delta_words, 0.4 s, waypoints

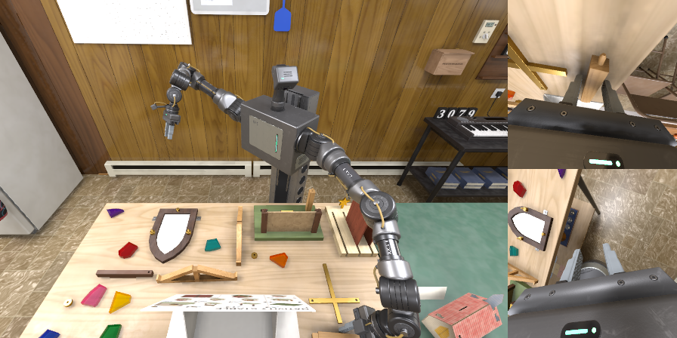R -435 628 1071, -23 91 -34, -58 16 80, 39. L 295 862 249, -50 87 3, -5 0 -100, 37. Base. Camera 882, 1 62 79, 100 -1 0

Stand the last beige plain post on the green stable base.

R right 0 L close 37
